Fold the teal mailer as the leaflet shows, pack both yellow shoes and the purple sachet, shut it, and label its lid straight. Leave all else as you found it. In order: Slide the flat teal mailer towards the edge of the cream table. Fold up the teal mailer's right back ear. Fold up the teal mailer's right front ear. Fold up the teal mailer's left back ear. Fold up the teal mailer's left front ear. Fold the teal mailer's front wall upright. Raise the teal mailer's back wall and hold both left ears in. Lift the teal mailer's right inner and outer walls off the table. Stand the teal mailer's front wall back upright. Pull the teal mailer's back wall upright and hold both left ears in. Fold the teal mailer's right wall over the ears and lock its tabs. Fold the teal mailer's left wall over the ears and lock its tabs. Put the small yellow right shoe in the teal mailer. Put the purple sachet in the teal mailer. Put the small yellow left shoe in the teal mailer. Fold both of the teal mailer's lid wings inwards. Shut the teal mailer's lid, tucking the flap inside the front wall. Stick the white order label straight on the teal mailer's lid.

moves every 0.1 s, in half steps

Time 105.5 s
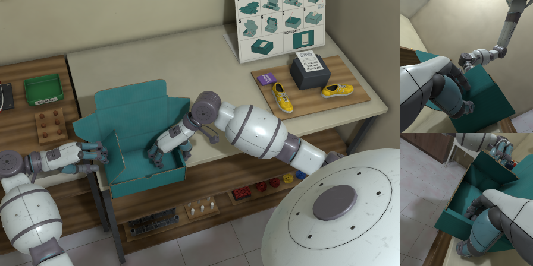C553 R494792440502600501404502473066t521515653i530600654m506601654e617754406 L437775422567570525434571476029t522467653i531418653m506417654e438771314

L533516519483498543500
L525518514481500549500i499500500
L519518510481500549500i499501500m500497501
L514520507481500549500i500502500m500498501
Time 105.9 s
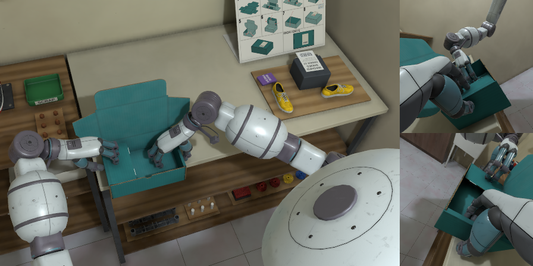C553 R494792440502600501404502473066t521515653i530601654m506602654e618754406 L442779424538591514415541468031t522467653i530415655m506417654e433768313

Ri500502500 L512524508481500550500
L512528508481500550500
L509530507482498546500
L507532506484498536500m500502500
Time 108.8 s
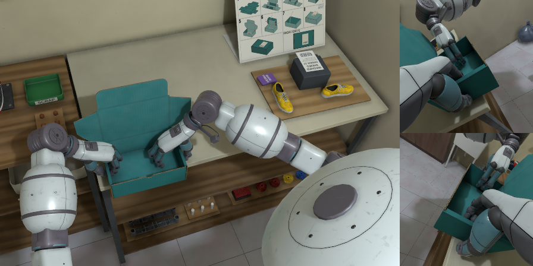C553 R495792440502600501404503473066t521515653i530600655m506602654e618754406 L441791424510599503407510465003t522451652i530428654m507427653e429765312

Lm500512494
L498498501503500492500t502486495i499510496m500506497
Ri500509500 L496498500508500482500t500500499i500501500m501500500
L494500500509500475500t500501500i500499500m500499500
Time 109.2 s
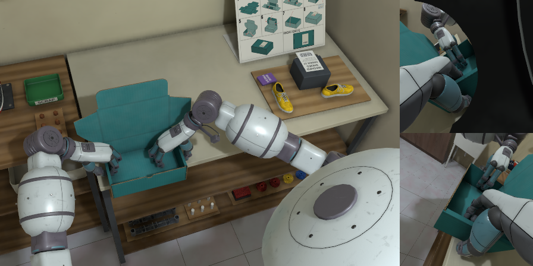C553 R495792440502600501404502473066t521515653i530600655m506602655e618754406 L441791424518598507408519466006t521454652i530428654m507426654e430766312

L494502500510500470500
L491502499512500470500t500499500i500499500m500499500
Ri500510499m500500501 L491502499513500467500t500499500i500499500m500499500
L491500499512500465500t500501499i500497499m500497499
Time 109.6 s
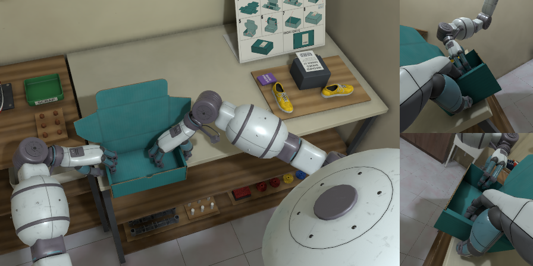C553 R494792440502600501404502473068t521515653i530604654m506602654e618754406 L440790424541590515416544469011t521456653i530425654m507424654e433769311

Ri500509500m500499500 L491500499512500465500i500498499
Ri500504500 L491502499513500467500m500498499
Ri499502501 L493506499510500472500
Ri499500501 L493512499507502480500t501503501i500498501m499500502
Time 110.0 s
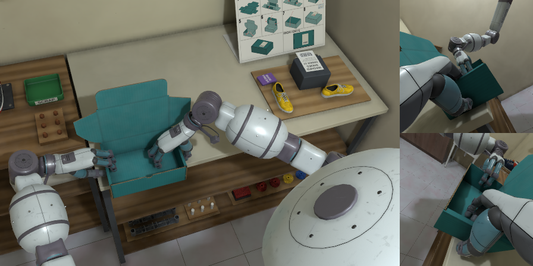C553 R494792440502600501404502473069t521515653i530607654m506602654e618754406 L440790424558579522426562472019t521459652i530418654m506422653e438772312

Ri500499501 L494518500504502488500t501496499i499504499m499499501
Ri500498500 L494524500503500490500t502487497i499514497m500502500
Ri500497500 L496530500t503477492i499524493m500506497
Ri500495500 L496536500501502491500t504470489i499527493m501508497
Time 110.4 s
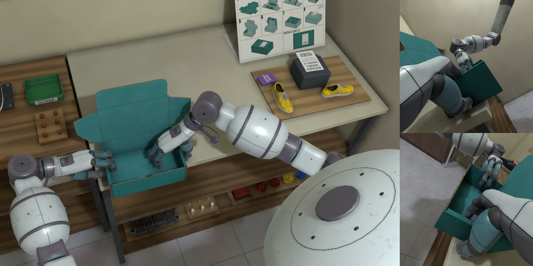C553 R494792439502600501404502473069t521515653i529607655m506601654e617754406 L440791424561576524429566473018t521457651i530413654m506424653e439772313

Ri500494500m500500501 L496542500502502488500t504469488i499529492m500507497
Ri501493500 L496544500
Ri501492500 Lm500507497
Ri501491500
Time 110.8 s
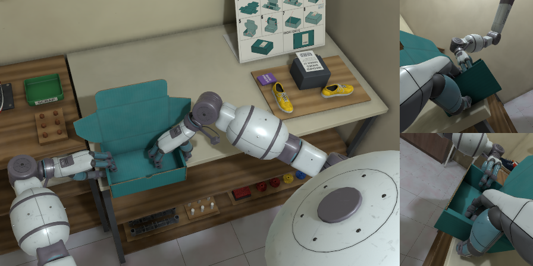C553 R494792439502600501404502473068t521515653i530605654m506601654e617755406 L440792424560576524429565473016t520453651i530412654m506423653e439772313

Ri501491500
Ri500491500
hold
Ri500492500
R500510506 L499534503501504493500t504477492i500527495m500506498
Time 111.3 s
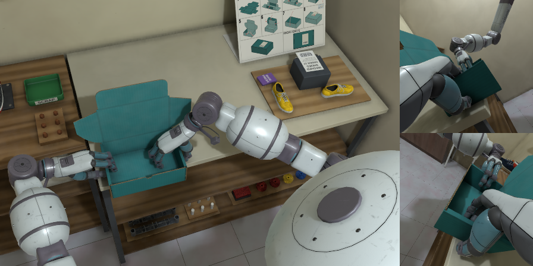C553 R494792439502600501404502473066t521515653i530601655m506601655e617755406 L440792424560577524428564473015t520453651i530412654m506423653e438772313

R501492508i500493500 L501526504497504503500t504481493i500524495m500505498
R500466506 L506518504494504511500t503484494i500522496m500504498
R503440503500504496500i500502500 L509510505493504516500t503486496i499518497m501503499
R508422499499506498500i500505500 L511500506492502518500t503488496i499510498
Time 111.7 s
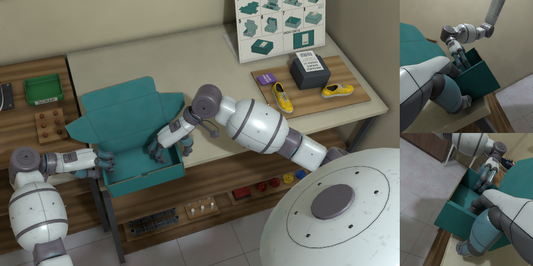C553 R495783439504600502403505475064t521515653i530596654m506602655e618752408 L439792424549585518420552470006t521451650i530425653m506423653e436771312

R510412494498508501500i500506500 L515490505493502520500t502489497i499505499m500503499
R518422497498506501500m500500499 L510488503494502517500i500506499m500504499
R525442509498504501500 L504490500497500510500t502490497
R532468522 L507494506i500507498m500505499
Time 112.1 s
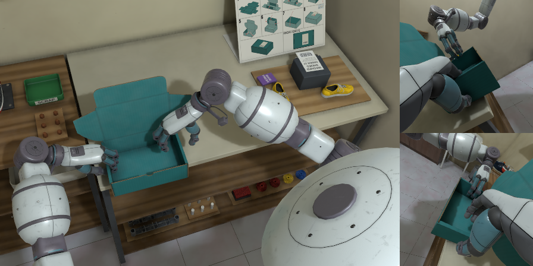C553 R500767440503600501402504479066t521515653i530601654m506601654e621746411 L441790425539591514415542469006t521451651i530425653m506424653e434769312

R539488532 L514498520t502489497
R543498539500500500500 L524500533
R547502542 L532500541500498500500
R545502538500498500500e531486503 L537502543
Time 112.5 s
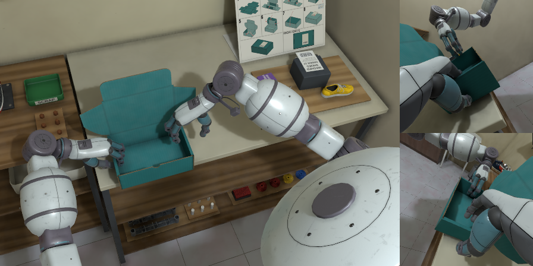C553 R509766448503600501402503479066t521515653i530601654m506602654e627744411 L447790432539591514415542468006t521451651i530425653m506424654e436769317

R545498538 L536502542
R543498539500498500500 L532500541502498499500
R543500539 L534502542
R543500539 L534502542
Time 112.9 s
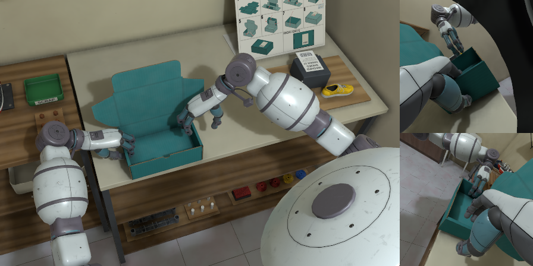C553 R518765456503600501403503477066t521515653i530601654m506602654e633741412 L454790441539591515415542468006t521451651i530425653m506424654e440768324

R543498539500498500500 L535500544500498500500
R545498538 L532500543
R543500539 L534500542502498499500
R543500539499498498500 L533502541501498497500
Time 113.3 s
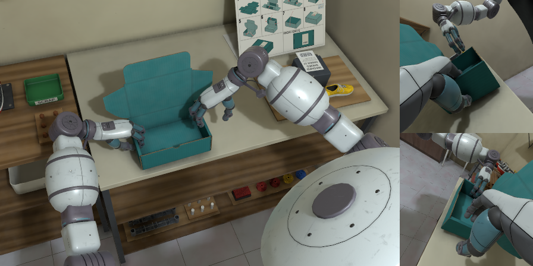C553 R528765465503600501403503476066t521515653i530601654m506602654e637739412 L461790451539591515416542467006t521451651i530425653m506424654e445766332

R543498539 L532502541t501489496i500508498m500505498
R533498530 L523502532500498500500
R519502514 L513506516
L504504505502498499500
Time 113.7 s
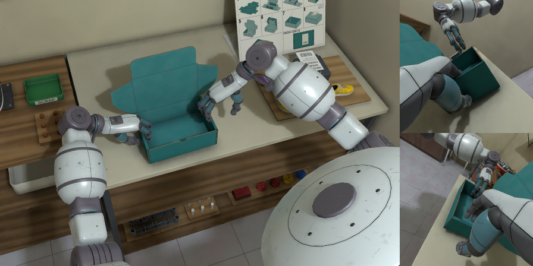C553 R534765470503600501403503475066t521515653i530601654m506602654e639737412 L466791457539591515416542466006t521451651i530425654m505424654e448765338

L500502500
hold
hold
hold
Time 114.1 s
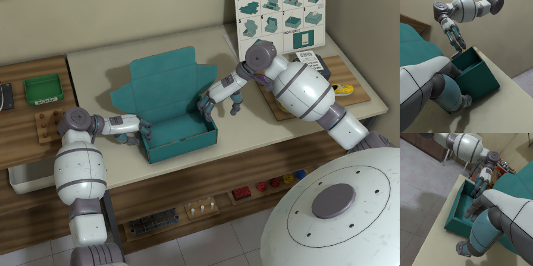C553 R534764470503600501403503475066t521515653i530601654m506602654e639737412 L466791456539591516416542465006t521451651i530425654m505424654e448765337

hold
R499500498
R501498497 L499498496
hold
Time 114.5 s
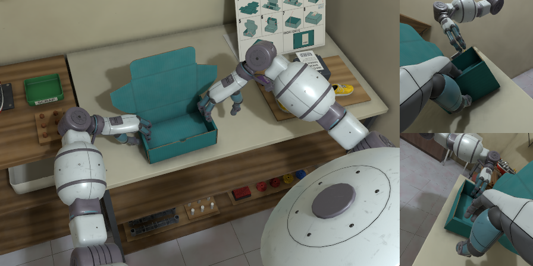C553 R534764470503600501403504475066t521515653i530601654m506602654e639737412 L466791456539591516416542465006t521451651i530425654m505424654e448765337

R501500497
Lt500488496
hold
R504500505t500499500i500501500m500501500 Lt500490497i500506498
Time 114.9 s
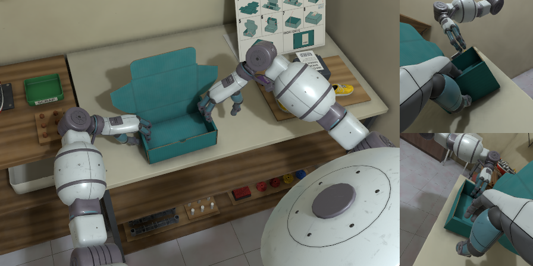C553 R534764469503600501403503475066t521515653i530601654m506602654e640737412 L466791456539591516416542465006t521451652i530426654m505424654e448765337

R532494530507496501500t500498500i500502500m500502500 Lt500496499i500502500m500502500
R565488560515494500500 Lt501500500i500499500m500499500
R585488574520492501500e542472498 Lt500501500
R589492572518492502500e542474496 Lm500499499
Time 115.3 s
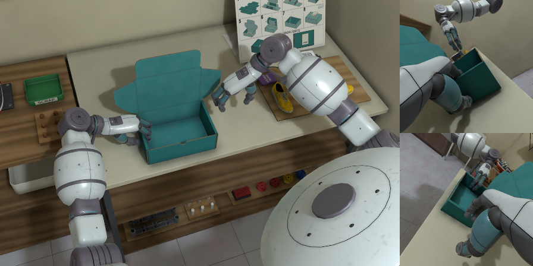C553 R548762482502599512404506471070t521513653i530603654m506603654e645734412 L466791456539591516416542465010t521454652i530424654m505423654e448765337

R592496569515494500500e541478494 Lt500500499i500499500
R594504564513494501500 Lt500501499i500497500m500497500
R596506563513494501500 Lt501509500i500492500m500493500
R600508561511496500500 L500496500t501516501i500489501m500489501
